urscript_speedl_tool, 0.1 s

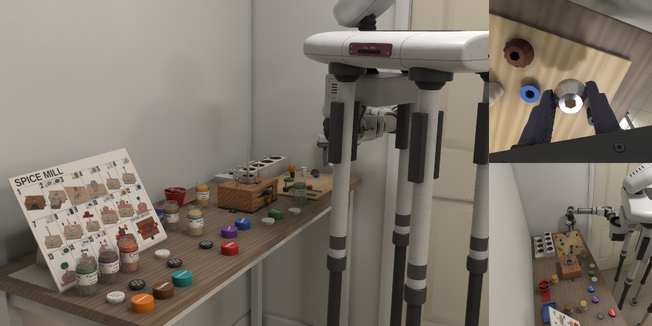R 357 554 2323, -1 100 1, 100 1 3, 35. Base. Camera 620, 0 23 97, 100 0 0

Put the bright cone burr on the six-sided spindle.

speedl(in_tool([-0.141, -0.154, -0.081, 0.00, 0.00, 0.00]), a=5)
rq_move(254)
set_base([0.000, 0.000, 0.00])
